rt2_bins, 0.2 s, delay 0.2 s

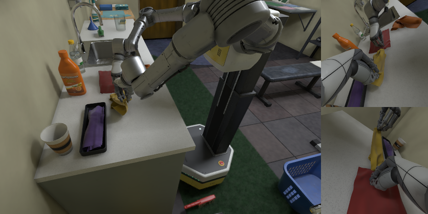R 618 -138 931, 1 3 -100, 37 93 3, 0, tips 18 48 134, 25 56 135, 6 55 133, -11 52 132. L 607 116 1023, 0 -1 -100, -40 92 -1, 0, tips 18 -48 133, 25 -62 135, 6 -60 135, -12 -55 131. Base. Camera 641 734 1505, -23 -72 -66, -96 28 3

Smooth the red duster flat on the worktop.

0 128 128 128 128 128 128 255 128 128 128 128 128 128 128 128 128 128 128 128 128 131 129 128 128 128 255 128 127 128 128 129 128 128 128 128 128 128 128 128 128 128
